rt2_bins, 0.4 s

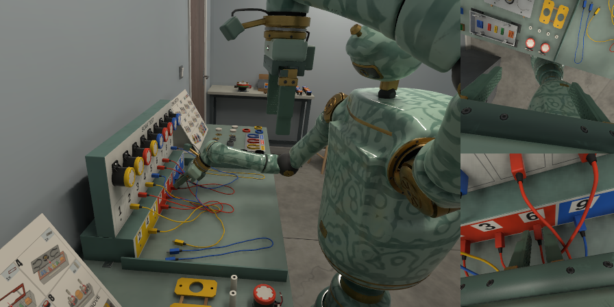R 621 -360 49, 72 -5 -70, -7 -100 0, 21. L 349 220 491, 0 0 -100, 0 -100 0, 110. Base. Camera 432 711 620, -1 -93 -38, -100 0 4

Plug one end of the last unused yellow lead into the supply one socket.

0 88 99 164 129 129 121 207 128 128 128 128 128 128 0 128 128 128
